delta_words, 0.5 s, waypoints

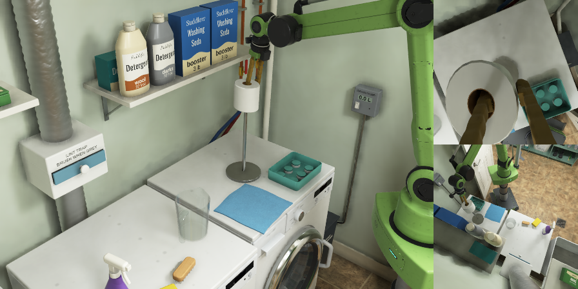R 139 688 1622, -11 98 14, 77 0 64, 31. Camera 1076, 0 50 86, 100 0 0

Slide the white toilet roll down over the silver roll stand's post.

R right 1 down 5 near 1 tipright 1 open 21
